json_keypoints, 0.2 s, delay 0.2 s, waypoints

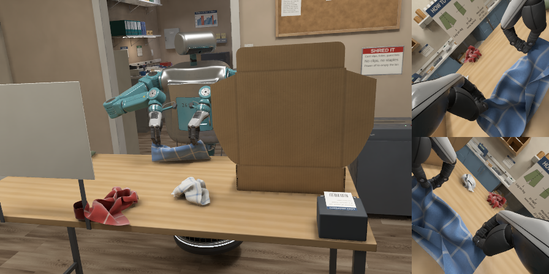R 494 -74 101, 0 0 -100, 99 13 0, 0, tips 15 50 120, 22 52 125, 4 53 124. L 493 109 101, 0 -1 -100, -98 20 0, 0, tips 18 -45 122, 20 -58 125, 6 -56 124. Base. Camera 1922 568 536, -93 -27 -27, -26 96 -7
{"right": {"points": [493.7, -73.6, 221.1, 483.7, -75.3, 101.1, 503.6, -72.6, 101.1], "thumb": [14.9, 49.8, 120.2], "index": [22.1, 52.4, 124.8], "middle": [4.3, 53.4, 124.1]}, "left": {"points": [493.7, 109.9, 221.5, 483.6, 110.9, 101.5, 503.2, 106.9, 101.5], "thumb": [17.8, -44.5, 121.6], "index": [20.0, -58.0, 125.4], "middle": [5.6, -55.6, 124.4]}, "base": [0.0, 0.0, 0.000]}

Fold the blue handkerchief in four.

{"right": {"points": [472.9, -78.8, 261.1, 464.4, -80.5, 141.0, 484.2, -77.8, 141.2], "thumb": [20.0, 73.9, 105.9], "index": [19.1, 30.6, 113.2], "middle": [5.1, 43.9, 118.7]}, "left": {"points": [473.7, 104.1, 261.5, 464.4, 106.2, 141.4, 483.8, 101.3, 141.5], "thumb": [19.7, -72.3, 106.2], "index": [19.9, -32.8, 113.0], "middle": [5.2, -44.9, 118.8]}, "base": [-0.5, 0.3, 0.001]}
